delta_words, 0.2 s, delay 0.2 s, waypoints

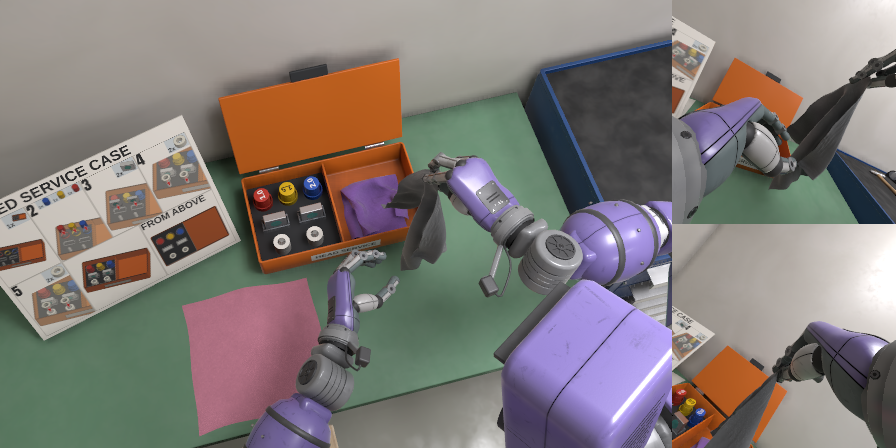R 127 948 507, -45 67 59, -41 -74 53, 0, tips 14 42 126, 25 49 125, 7 52 126, -10 43 56. L 55 1108 416, 76 35 55, 52 20 -83, 30, tips 15 -25 124, 21 -69 125, 4 -69 125, -12 -70 121. Base. Camera 1300, -2 91 41, 100 3 0

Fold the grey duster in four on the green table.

R right 0t503522492i497491497m499491496r500500500 Lt500500500i500500500 B500500500
